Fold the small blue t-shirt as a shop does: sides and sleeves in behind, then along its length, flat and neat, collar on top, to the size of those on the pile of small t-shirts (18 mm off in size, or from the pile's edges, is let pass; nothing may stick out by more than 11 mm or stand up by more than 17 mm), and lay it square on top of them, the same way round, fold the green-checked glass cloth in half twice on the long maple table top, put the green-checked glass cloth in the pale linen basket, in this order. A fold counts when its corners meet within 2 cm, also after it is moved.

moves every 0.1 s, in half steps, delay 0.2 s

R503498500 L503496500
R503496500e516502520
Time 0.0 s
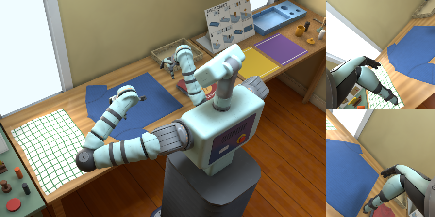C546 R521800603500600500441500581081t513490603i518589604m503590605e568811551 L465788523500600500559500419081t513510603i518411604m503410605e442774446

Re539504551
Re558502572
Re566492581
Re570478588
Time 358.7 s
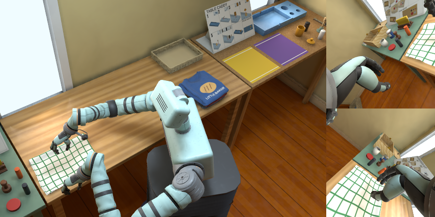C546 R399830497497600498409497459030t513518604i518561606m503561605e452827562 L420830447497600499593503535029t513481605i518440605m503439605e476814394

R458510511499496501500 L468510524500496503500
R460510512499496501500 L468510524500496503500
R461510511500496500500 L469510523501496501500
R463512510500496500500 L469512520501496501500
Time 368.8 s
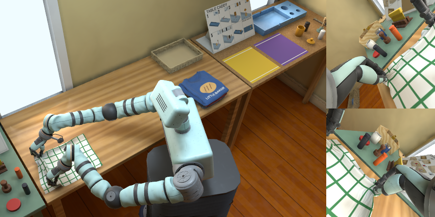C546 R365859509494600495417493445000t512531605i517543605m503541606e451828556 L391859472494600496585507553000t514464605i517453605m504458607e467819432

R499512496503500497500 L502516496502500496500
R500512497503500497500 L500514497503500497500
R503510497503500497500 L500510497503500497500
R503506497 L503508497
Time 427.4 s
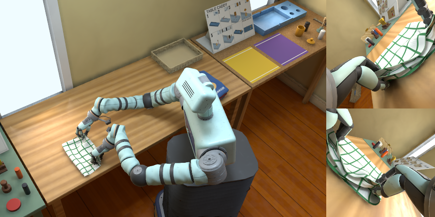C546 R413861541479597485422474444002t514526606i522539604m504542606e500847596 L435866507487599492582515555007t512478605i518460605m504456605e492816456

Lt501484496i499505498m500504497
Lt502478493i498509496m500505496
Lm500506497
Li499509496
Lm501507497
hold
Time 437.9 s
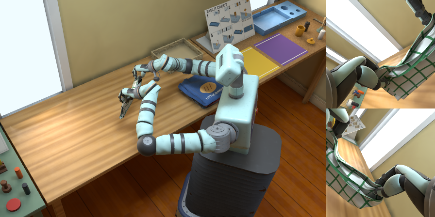C546 R483811605471595510410469532002t511527606i521538604m504543606e556819640 L469815567471595510589531468002t515474605i518459605m504459605e498794480

B499495491
Ri498491496 B500487480
B499477465
B497469453
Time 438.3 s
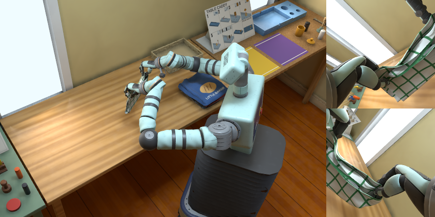C546 R490812612472595512412469536002t509526606i518539604m504543606e565819645 L473816575472595512588531464002t515474605i518459605m504459605e499794488

B496462443
B495457435
B494455429
B494454427
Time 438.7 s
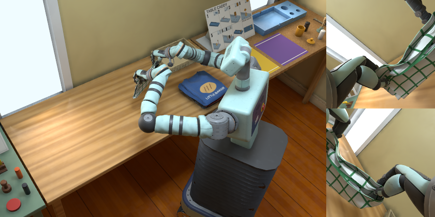C546 R508812641473595516418469548002t509527605i517539604m504543606e587819663 L487815607474595516582531452002t515474605i518459605m504459605e500794517

B495454429
B495456433
B495460439
B496467448
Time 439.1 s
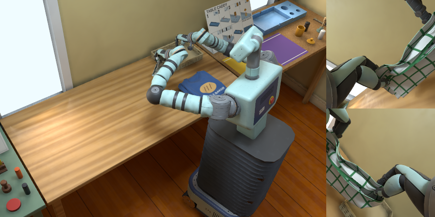C546 R544811680477595521430469564002t509527605i517539604m504543606e625819684 L516815651478595521570531435002t515474605i518459605m504459605e509794560

Rt506522493 B498474459
B499483473
B499492487
hold
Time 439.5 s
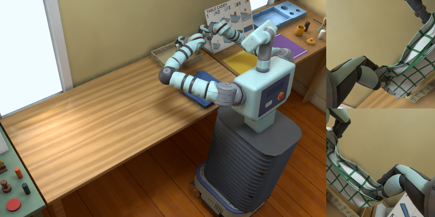C546 R577811704481595524442469575002t508527605i517539604m504543606e656819694 L544815680481595524558531425002t515474605i518459605m504459605e522794590

hold
hold
hold
hold
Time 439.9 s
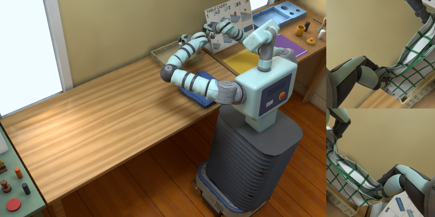C546 R580811705482595525443469576002t508527605i517539604m504543606e661819695 L547815682482595525556531423002t515474605i518459605m504459605e524794594

hold
hold
R499496499 L499498499
R497496503 L497498503
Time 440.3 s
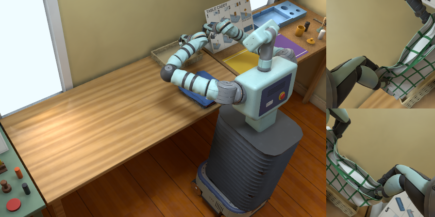C546 R581811706482595525443469576002t508527605i517539604m504543606e661819695 L548815683482595525556531423002t515474605i518459605m504459605e524794594

R495498507 L495498507
R495498510501500501500 L494498508
R494498511 L494498511501500501500
R491498511 L492498512
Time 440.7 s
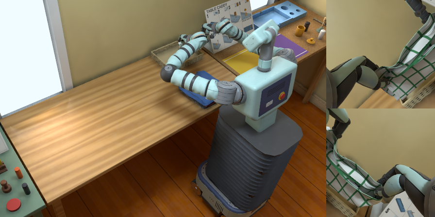C546 R580812707482595525443469576002t508527605i517539604m504543606e661818695 L546816684482595525556531423002t515474605i518459605m504459605e524794595

R490498512501500501500 L489498515
R488500516 L488500516501500501500
R488502519501502501500 L487500518
R486502521 L485502519503502500500
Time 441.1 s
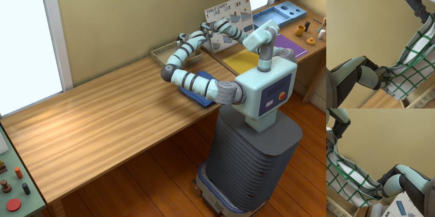C546 R577812710481595525444468576002t508527605i517539604m504543606e660818695 L544816687481595525556531423002t515474605i518459605m504459605e525795596

R485502522501500501500 L486502521
R485502522503500503500 L486502521503500503500
R486502521 L485502522
R486502521 L484504521
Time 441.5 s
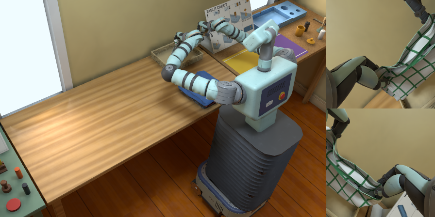C546 R574813715481595526444468576002t508527605i517539604m504543606e659817695 L541817692481595526555532423002t515474605i518459605m504459605e526796597

R485502519501500501500 L485504519501500501500
R484504521503500503500 L486504521504500502500
R485504522 L484504521
R486504521504500502500 L484504521
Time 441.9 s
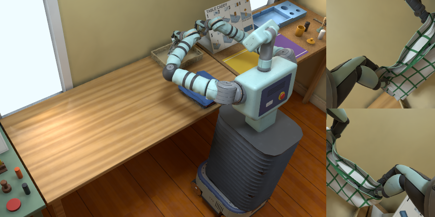C546 R570814720480594527445466576002t508527605i517539604m504543606e658815695 L537819697480594527555534424002t515474605i518459605m504459605e527797600

R485504519 L485504522503500503500
R484506521503500503500 L486506521
R485506522 L485508519
R486506521 L484508521504500502500
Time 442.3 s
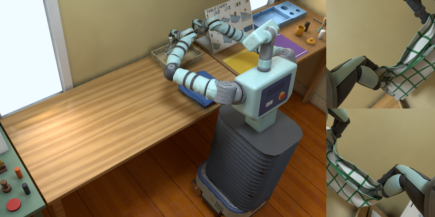C546 R566816726479593529445464576002t508527605i517539604m504543607e657814695 L533820702479593529555536424002t515474605i518459605m504459605e529799602

R485508519503500503500 L484508521
R485508519 L485508519503500503500
R488508519 L487508518
R488508519504500502500 L487508518503500503500
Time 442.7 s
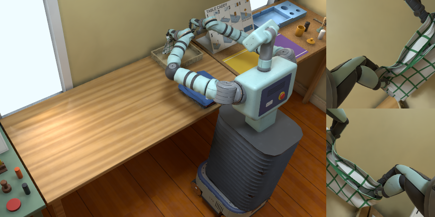C546 R562819731478593530446462575002t508527605i517539604m504543607e655814694 L529823708478593531555538425002t515474605i518459605m504459605e531800604

R487510518 L487510518
R488512516503500503500 L487512518503500500500
R488512516 L487512515504500502500
R488512516501500501500 L489512515e514500515
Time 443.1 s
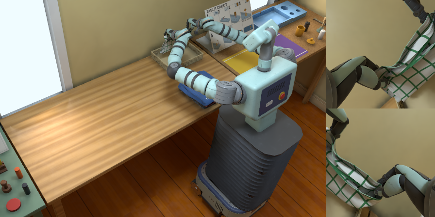C546 R559821736477592532446461574002t508527605i517539604m504543607e653813693 L526826712476592532554539426002t516474605i518459605m504459605e533801607

R488514516503500503500 L488514516
R488516516 L488516516501500501500
R487518515 L489518515503500503500
R489520515503500500500 L488518514
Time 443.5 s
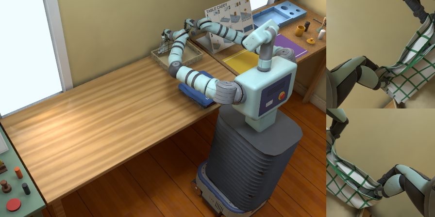C546 R556825740476591533447459574002t508527605i517539604m504543607e651812692 L523829717476591533554541426002t516474605i518459605m504459605e536801610

R492522512504500502500 L491522511503500500500
R494522508 L494522508504500502500
R497522503 L498522504
R501522499 L501522499
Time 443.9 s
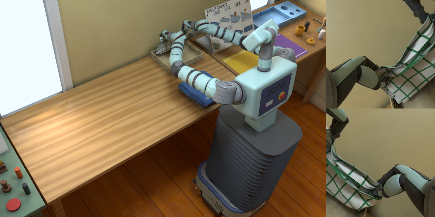C546 R553830744475590535447457573002t508527605i517539604m504543607e648812691 L520835720475591534553543427002t516474605i518459605m504459605e539803613

R506524495 L505524493
R509524489e506510500 L507526490499500499500
R511520485497500500500 L509522489496500498500
R512520486496500498500 L509518486496500498500
